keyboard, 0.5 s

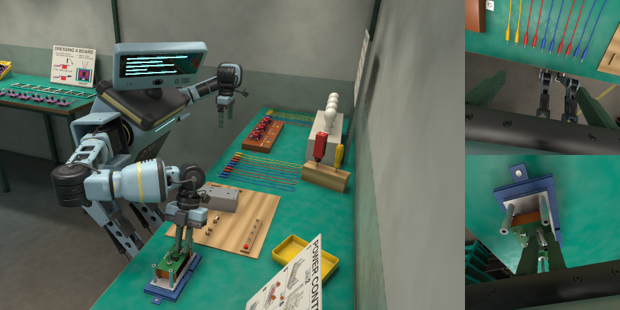R -117 657 752, -11 94 -32, 95 0 -32, 14. L -10 521 1444, 1 100 0, -31 1 -95, 110. Base. Camera 732, 2 43 90, 100 -4 0

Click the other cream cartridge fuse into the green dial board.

R> d1 r13 w3 x2
